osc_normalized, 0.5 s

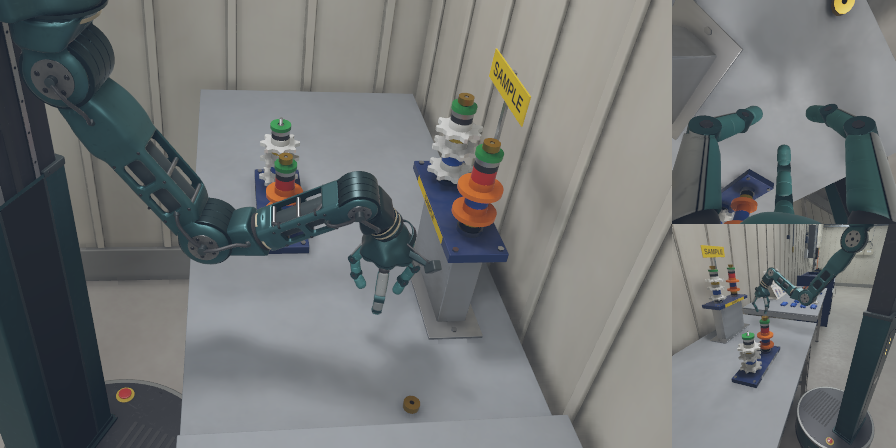R 554 162 126, -1 1 -100, -73 -68 0, 59, tips 0 -38 153, 33 19 153, -33 19 153. Base. Camera 728 -744 995, -22 75 -62, 93 35 9

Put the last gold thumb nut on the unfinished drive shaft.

[0.472, -0.505, -0.247, -0.004, 0.000, -0.466, 0.19, 0.000, 0.000, 0.000, 0.000, 0.000, 0.000, 0.000, 0.000, 0.000, 0.000, 0.000, 0.000]
